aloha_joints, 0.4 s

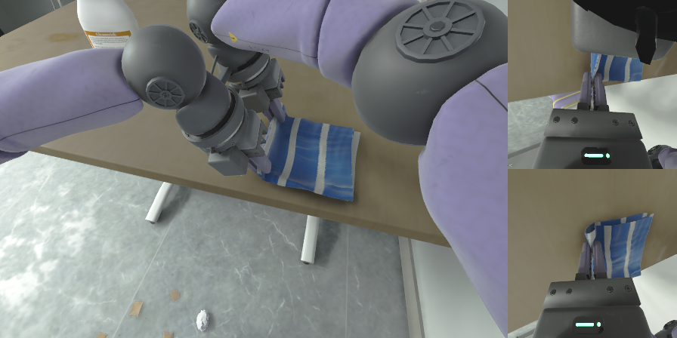R joints 121 -9 -116 46 -81 97 60, 497 -30 779, 11 -44 -89, -22 -88 41, 3. L joints 100 36 -76 116 86 -73 69, 389 -3 779, 16 -45 -88, -22 -88 41, 4. Torso joints 129. Camera 177 2 1040, 62 1 -79, 2 -100 0
[1.740, 0.634, -1.334, 2.025, 1.509, -1.279, 1.199, 0.05, 2.104, -0.153, -2.033, 0.799, -1.408, 1.692, 1.051, 0.05, 0.129]

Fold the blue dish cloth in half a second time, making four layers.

[1.742, 0.624, -1.335, 2.022, 1.507, -1.281, 1.206, 0.09, 2.104, -0.153, -2.033, 0.800, -1.408, 1.692, 1.051, 0.00, 0.129]
